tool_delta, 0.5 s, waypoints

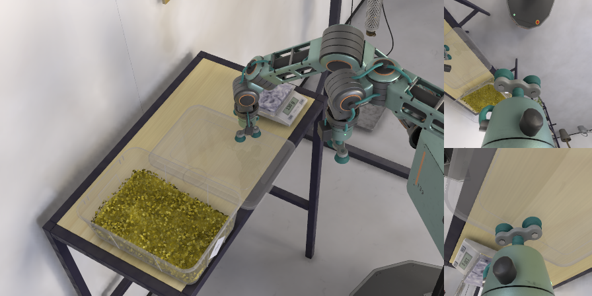R -20 1413 1217, -1 100 1, -95 -1 -31, 0. L 185 1108 901, 0 100 0, 23 0 -97, 40. Camera 1459, -5 77 64, 100 7 0

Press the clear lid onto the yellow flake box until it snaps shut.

R500500540501501500500 L500500500
